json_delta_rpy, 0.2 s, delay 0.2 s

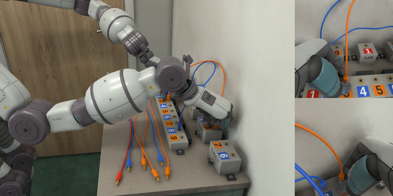R 877 -399 914, 30 33 -89, 70 -71 -3, 9, tips 21 37 153, 23 79 155, 9 55 90. L 785 -137 896, -2 -48 -88, -99 -11 9, 8, tips 22 -38 153, 24 -78 155, 8 -54 97. Camera 537 -1015 1372, 16 87 -47, 98 -19 -2

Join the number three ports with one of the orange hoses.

{"right": {"position": {"x": -15.8, "y": -10.7, "z": 31.8}, "rotation": {"roll": -0.8, "pitch": 1.1, "yaw": 0.5}, "grip": 0.07}, "left": {"position": {"x": -5.2, "y": 16.0, "z": 32.2}, "rotation": {"roll": 1.3, "pitch": 0.3, "yaw": -0.1}, "grip": 0.06, "middle": {"middle_x": 0.0, "middle_y": -0.3, "middle_z": -2.5}}}
